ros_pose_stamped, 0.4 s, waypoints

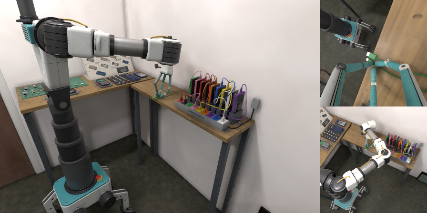R 555 -118 873, -30 7 -95, 93 -21 -31, 8, tips 0 -11 199, 10 5 199, -9 5 200. Base. Camera -151 -924 1358, 58 66 -47, 75 -66 0
pose: {position: {x: 0.5552, y: -0.1180, z: 0.8730}, orientation: {x: -0.772, y: -0.616, z: 0.097, w: 0.122}}
gripper: {position: 0.0084}
thumb: {thumb_x: 0.0000, thumb_y: -0.0106, thumb_z: 0.1991}
index: {index_x: 0.0096, index_y: 0.0053, index_z: 0.1992}
middle: {middle_x: -0.0089, middle_y: 0.0051, middle_z: 0.1995}
base: {forward: 0.0000, left: 0.0000, turn_left: 0.000}

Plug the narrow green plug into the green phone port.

pose: {position: {x: 0.5556, y: -0.1180, z: 0.8727}, orientation: {x: -0.778, y: -0.608, z: 0.096, w: 0.124}}
gripper: {position: 0.0085}
thumb: {thumb_x: 0.0000, thumb_y: -0.0106, thumb_z: 0.1990}
index: {index_x: 0.0095, index_y: 0.0057, index_z: 0.1992}
middle: {middle_x: -0.0089, middle_y: 0.0052, middle_z: 0.1995}
base: {forward: -0.0001, left: 0.0001, turn_left: 0.000}
